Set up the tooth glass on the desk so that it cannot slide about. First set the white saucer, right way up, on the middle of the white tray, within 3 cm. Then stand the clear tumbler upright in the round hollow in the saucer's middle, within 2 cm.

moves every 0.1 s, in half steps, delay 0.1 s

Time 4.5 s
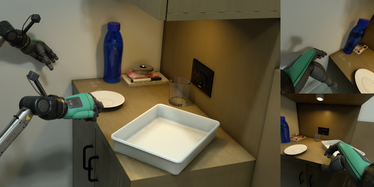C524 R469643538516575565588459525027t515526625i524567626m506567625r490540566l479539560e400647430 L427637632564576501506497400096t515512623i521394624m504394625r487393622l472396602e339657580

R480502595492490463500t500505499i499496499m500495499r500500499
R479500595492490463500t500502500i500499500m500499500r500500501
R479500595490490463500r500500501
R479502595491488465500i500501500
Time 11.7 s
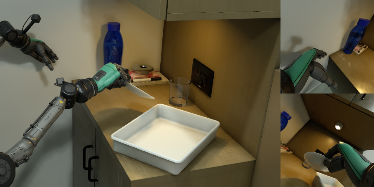C524 R498631571567550554539414531000t515538622i522549625m505550624r490543556l478542551e420649463 L427637632565576501506497400096t515512623i521394624m504394625r487393622l472396602e339657580

R570498406501518497500e505492456
R570500406500518500500e509488457
R571500407500518500500e509490463
R564508414500516500500e501496472
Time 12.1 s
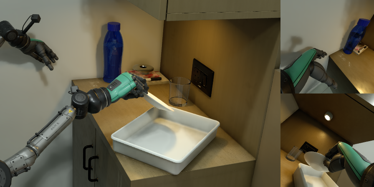C524 R513631551574550546542413526000t515538622i521549625m504549624r490543556l478541551e421647454 L427637632565576501506497400096t515512623i521394624m504394625r487393622l472396602e338657580

R550526435499512503500e493502485
R533544460499508503500e484508501
R515562482497506505500e477514514
R504566494496502508500e479514513
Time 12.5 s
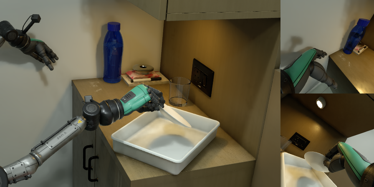C524 R523636537576551539546414523000t515538622i521549625m504549624r490543556l478542551e420647450 L427637632565576501506497400096t515512623i521394624m504394625r487393622l472396602e339657580

R496558499494500513500e496502495
R491548497490500520500
R487540494487502525500
R487540492485500530500t501523490i498484492m500488492
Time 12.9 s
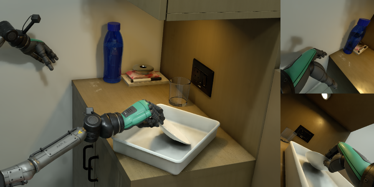C524 R523648536572559536553420526000t515538622i521549624m504549624r490543556l478542551e419647449 L427637632564576501506497400096t515512623i521394624m504394625r487393622l472396602e339657580

R487536492485500530500
R489530493484500528500
R492526496487500525500t501525488i497488494
R495524497490500520500i497490495
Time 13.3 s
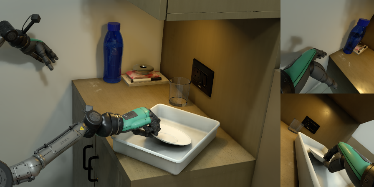C524 R520656535559576529568435533000t515536623i523547624m507548623r490543556l478542551e426641443 L427637632565576501506497400096t515512623i521394624m504394625r487393622l472396602e339657580

R495522497492500515500
R496520499495500510500t502529487i498492496m498489493
R497516499496500508500i499490495
hold
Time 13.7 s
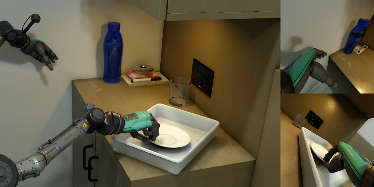C524 R519660534551582525574443536000t514534624i521547624m507549622r490543556l478542551e429638442 L427637632565576501506497400096t515512623i521394624m504394625r487393622l472396602e339657580

Ri496491496
Ri495492496m498488494
hold
R500506500t501515495i499495498m499494497 L510498497e499498509
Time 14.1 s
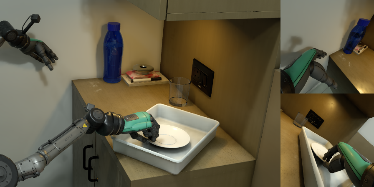C524 R519661534551583525574444536000t515534624i523548624m507550622r490543556l478542551e429638442 L427637632565576501506497400096t515512623i521394624m504394625r487393622l472396602e339657580

R497504499t500499500i501500500m499500500 L523498494501498497500e500496525
R496502499i502501500m500501500 L544498492502498493500e512496530
Rt500499500i501502500m500502500 L563500488501496491500e532500521
R497494499t500499500i501502500m500502500 L582498482503496489500e549498520
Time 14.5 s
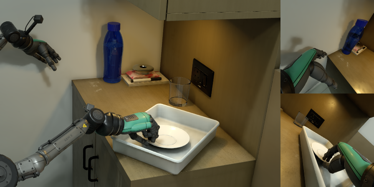C524 R518661534550583524575445537004t515531624i524549624m506550623r490543556l478541551e429638442 L431637631566575502507497400096t515512623i521394624m504394625r487393622l472396602e339656584

R495494497t500498500i500503500m500503500 L598496478502496487500e557492528
R494494496t500493499i501514500m500511501r500499504l500499502 L606498476502496487500e564492521
R495492497t500486500i501519501m500517502l501498505 L610496477503496484500e571490511
R495488497t501486500m500517502r500498507l500499504 L610498475503496484500e569486518
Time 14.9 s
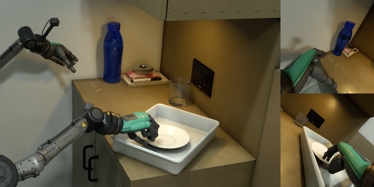C524 R517660533549584524575445537011t514528624i525554624m507555623r490543556l478541552e429638441 L450636627572569505510498400096t515512623i521394624m504394625r487393622l472396602e351655588

R495478497501500497500t500494501i499511501 L610498475503496484500e569482519
R495460497504500492500t500502500i498505500m500505501r500501503l500500502 L608498477503496484500e569474526
R495444497507500489500t500505500r500500502 L608498477503496484500e573472516
R492430490508498487500r500500502 L608496477503496484500e575466518
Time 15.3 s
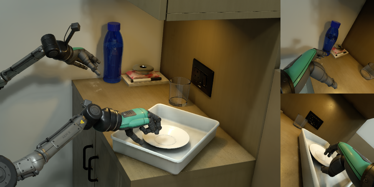C524 R516656533551583525574444536039t515518624i525571625m507572625r490541563l478540556e428637440 L473636622578561509513499401096t515512623i521394624m504394625r487393622l472396602e365652592

R489426478508496485500l500500502 L610498475501496485500e576460515
R487432454509494482500r500500502 L608496475501496485500e578452513
R483444430511492482500r500499501 L610498475501496485500e580444512
R481462416509490482500l501500501 L608498475504496486500e583436509
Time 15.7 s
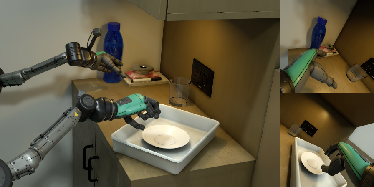C524 R515642529559575530567434534036t515521624i524572625m507572625r490541565l478540558e427635433 L495635618584553513516499401096t515512623i521394624m504394625r487393622l472396602e381644595

R482474418508490485500 L607500480504494486500e584436487
R484482432506492487500 L600506484502496487500e577442466
R490488449506494492500l500499501 L587520490499498492500
R494492468503496495500 L566526497499500496500
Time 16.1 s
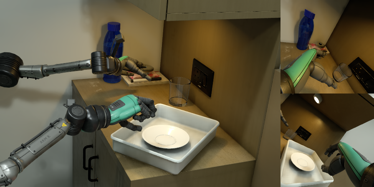C524 R512635513564566538557425534036t515521624i524572625m507572625r490540566l479540559e418629417 L516635614588544518519500402096t515512623i521394624m504394625r487393622l472396602e397631593

R498496486501498497500 L545524502499500498500
L524516503
L509508501
L502504499
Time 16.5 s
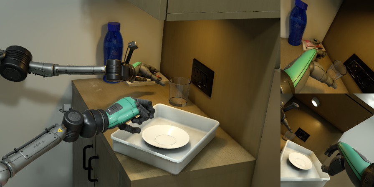C524 R511634509565564541554423534036t515521624i524572625m507572625r490540566l478539560e415628414 L527640614589542518520500402096t515512623i521394624m504394625r487393622l472396602e405624587

hold
hold
L500498500
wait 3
R499498498
R499496498 L500498500
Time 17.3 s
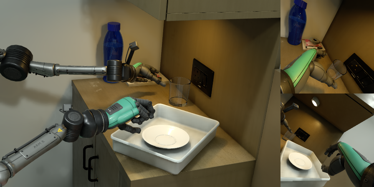C524 R511634509565564540555423534036t515521624i524572625m507572625r490540566l478539560e415628414 L527640614589542518520500402096t515512623i521394624m504394625r487393622l472396602e405623586

Re510498492 L500496500e501516508
Re513502489 Le502530512
R498500501e517508488 L500500500e502540514
Re517508488 Le504540513
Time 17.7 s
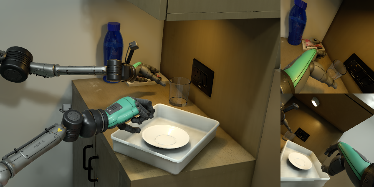C524 R511634509565564540555424534036t515521624i524572625m507572625r490540566l478539560e416628413 L527640614589543518520500402096t515512623i521394624m504394625r487393622l472396602e406626587

Re519510487 L498494501e505546515
Re521512487 Le507552516
Re523512486 L500496500e511554515
Re523510486 Le515554514
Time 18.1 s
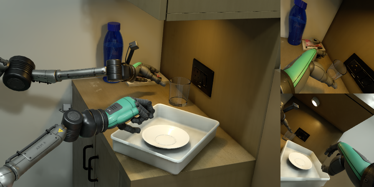C524 R511634509565564540555423534036t515521624i524572625m507572625r490540566l478539560e419630410 L527640614589543518520500402096t515512623i521394624m504394625r487393622l472396602e407635590

Re523510486 Le515554514
Re521510487 Le517552513
R497498499e520508489 Le519552513
Re520506489 Le521552512
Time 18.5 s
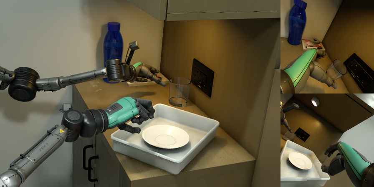C524 R511633509565564540555423534036t515521624i524572625m507572625r490540566l478539560e424632408 L527640614589543518520500402096t515512623i521394624m504394625r487393622l472396602e410646593

R498500501e520506489 Le523552512
Re518502492 L500498500e523546512
R500500500e515500493 L500498500e520540508
Re509500495 L500498500e517532507
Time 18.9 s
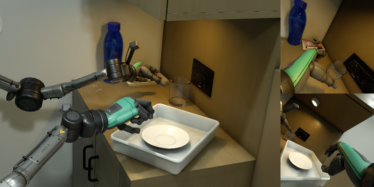C524 R511634509565564540555423534036t515521624i524572625m507572625r490540566l478539560e428633406 L527640614589543518520500402096t515512623i521394624m504394625r487393622l472396602e414656595

Re507502496 L499502498e514526504
R500502500 L500502500e509520503
Le507514502
hold
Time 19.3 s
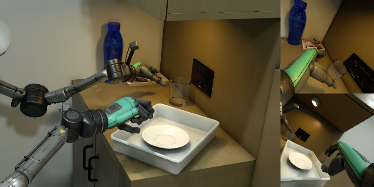C524 R511633509565564541554423534036t515521624i524572625m507572625r490540566l478539560e429633405 L527640614589542518520500402096t515512623i521394624m504394625r487393622l472396602e417662596

hold
hold
L503504501499500509500e505486509
L512510505497500516500e514470512
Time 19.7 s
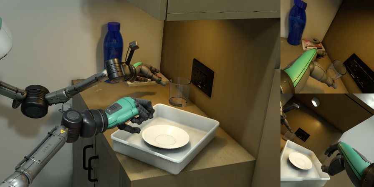C524 R511633509565564541554423534036t515521624i524572625m507572625r490540566l478539560e429634405 L527639614589542518520500402096t515512623i521394624m504394625r487393622l472396602e418663596

R500502500 L529516512495500523500e526454502
L543524515495500525500
L553530514497502518500
L557534513
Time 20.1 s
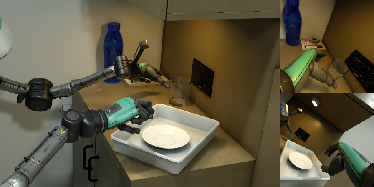C524 R511634509565564541554423534036t515521624i524572625m507572625r490540566l478539560e429634405 L532643616582554517520500402096t515512623i521394624m504394625r487393622l472396602e422655597

L554530510499500503500e525452479
L547522508e522446484
L536514507e518450484
L527512506e513460481
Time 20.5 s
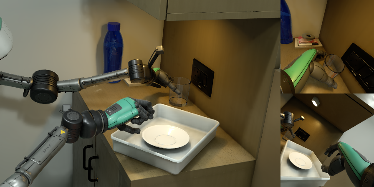C524 R511634509565564541554423534036t515521624i524572625m507572625r490540566l478539560e429634405 L543649618580558516520500402096t515512623i521394624m504394625r487393622l472396602e428645592

L516506503
hold
hold
hold
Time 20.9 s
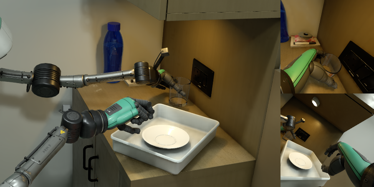C524 R511634509565564541554423534036t515521624i524572625m507572625r490540566l478539560e429634405 L547650619580557516520500402096t515512623i521394624m504394625r487393622l472396602e429639589

Lt500495501i500505501m500506500r500506500l500504502
Lt500489501i500511501m500511500r500511500l500508504
Lt500489501i500512501m500512500r500512500l500508504
Lt500488500i500512500m500512500r500512500
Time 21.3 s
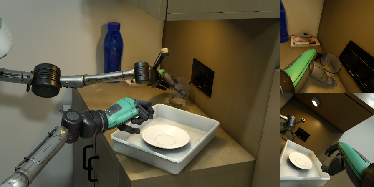C524 R511634509565564541554423534036t515521624i524572625m507572625r490540566l478539560e429634405 L547650619580558516519500402087t515504624i521403626m504402625r488401622l472401605e429639589

Lt500488500i500511500m500512500r500512500l501506503
Lt500494501i500502500m500501500r500504500
Lt500486501i500505501m500501500
Lt501474499i499510501m500503500
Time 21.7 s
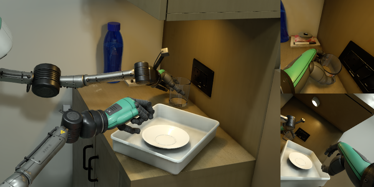C524 R511634509565564541554423534036t515521624i524572625m507572625r490540566l478539560e429634405 L547650619580558516519500402073t515497625i521410625m504409625r488412622l473408608e429639590

L500494500t501473498i499513500m500506499
L500480500500502500500t501473497i499517500m500509499r500502500l500502501e499492511
L499458498502504499500t502474497i500518499m500510499r500503500l500503501e498480520
L498434494502508499500m501511499e498472526
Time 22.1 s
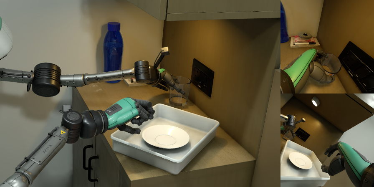C524 R511634509565564541554423534036t515521624i524572625m507572625r490540566l478539560e429634405 L547649619580558515519500402070t514493625i520409626m503408625r487411622l473409609e430638590

L494420483500512500500r500504500e495474525
L489420468500518500500t503473497i500517500e495488523
L486434446500526500500e490508526
L481456424500532500500e486526528
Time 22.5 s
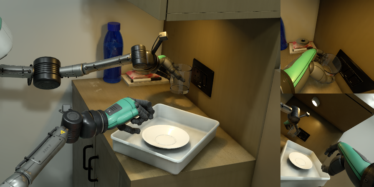C524 R511634509565564541554423534036t515521624i524572625m507572625r490540566l478539560e429634405 L546634614581558507509500400070t514494625i521410625m504409625r487413622l473413610e429634595

L476480407500536500500e485540524
L475490399499540498500e483542518
L474496395499540498500e485538513
L475498397500540500500
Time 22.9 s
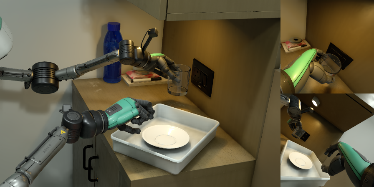C524 R511634509565564541554423534036t515521624i524572625m507572625r490540566l478539560e429634405 L541630595581557487484500401070t515494625i521410625m504409625r487413622l473413610e426640599

L474502395498540501500
L477498396498540501500
L474498395500540500500
L476496394500540500500e498512494
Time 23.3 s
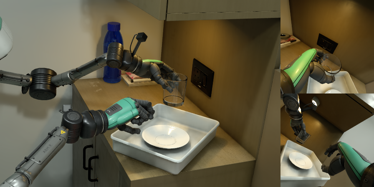C524 R511634509565564541554423534036t515521624i524572625m507572625r490540566l478539560e429634405 L536630573574557465458500409070t515494625i521410625m504409625r487413622l473413610e424647600

L477498396500540500500e499510492
L478502402500538500500e501510489
L478514414500532500500e498516488
L483530434498522501500e495522491
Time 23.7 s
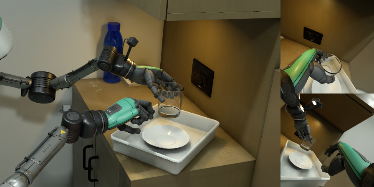C524 R511634509565564541554423534036t515521624i524572625m507572625r490540566l478539560e429634405 L531631552562558447435500424070t515494625i521410625m504409625r487413622l473413610e424649598

L488538458498512501500e491524492
L494536477e491522497
L497524490
hold
